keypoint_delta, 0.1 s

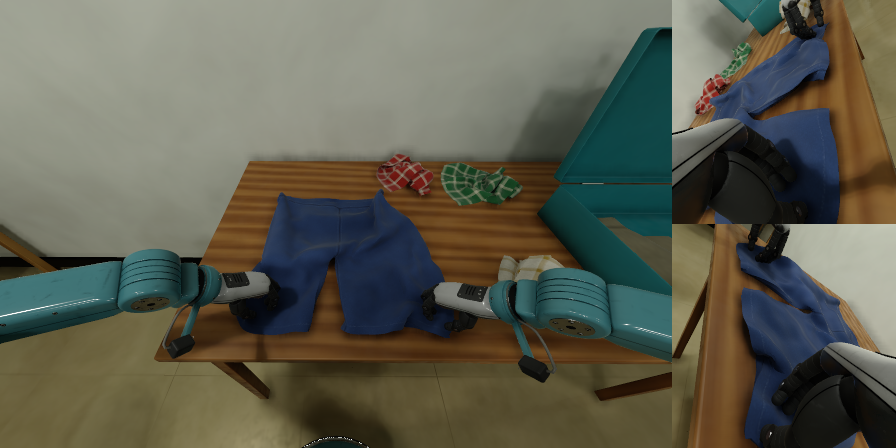R 214 485 199, 0 100 0, -76 0 65, 22, tips 15 29 124, 21 65 125, 4 66 125. L -159 483 220, 0 100 0, -82 0 -57, 22, tips 14 -29 124, 21 -65 125, 4 -65 125. Base. Head 0 46. Camera 502, 0 72 70, 100 0 0

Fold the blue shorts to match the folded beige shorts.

R516501493497500503503500497t501503499i500497499m500498499 L498502491496500497504500502t500500500i500500500m500500500 E500499
